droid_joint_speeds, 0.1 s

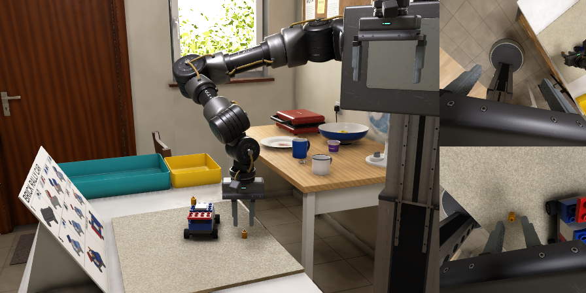R joints 69 58 -108 121 -64 -27 -63, 339 -359 60, -1 0 -100, 52 -85 0, 32. L joints 139 0 -96 121 -56 38 -140, 317 -15 465, 0 0 -100, 0 -100 0, 110. Torso joints 899. Base. Camera 1257 219 560, -79 -56 -25, -57 82 -3

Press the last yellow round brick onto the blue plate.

[0.00, 0.00, 0.00, 0.00, 0.00, 0.00, 0.00, 0.71, 0.00, 0.00, 0.00, 0.00, 0.00, 0.00, 0.00, 0.00, 0.000, 0.000, 0.000, 0.00]
